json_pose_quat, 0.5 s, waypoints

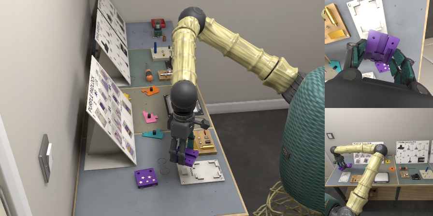R 589 35 118, 0 0 -100, 49 87 0, 70. Base. Camera 736 958 930, -7 -83 -56, -100 9 -1
{"arm": {"position": [0.589, 0.035, 0.118], "rotation": [0.001, 0.256, 0.967, -0.001], "gripper": 0.070}, "base": [0.000, 0.000, 0.000]}

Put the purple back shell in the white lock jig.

{"arm": {"position": [0.523, 0.021, 0.083], "rotation": [-0.001, -0.011, 1.000, 0.000], "gripper": 0.060}}
